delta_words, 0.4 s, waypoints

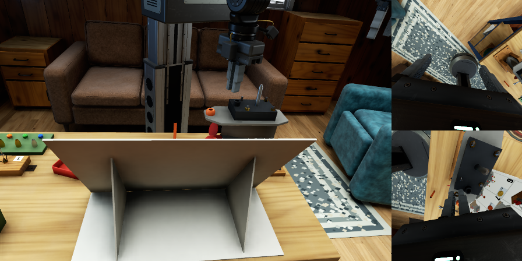R 118 247 615, 0 100 0, 60 0 -80, 9. L 565 116 797, 0 100 0, -80 0 -61, 110. Base. Camera 484, 4 54 84, 100 -8 0

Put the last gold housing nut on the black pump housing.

R right 27 down 8 away 2 ccw 39 close 9 L near 1 B500500500
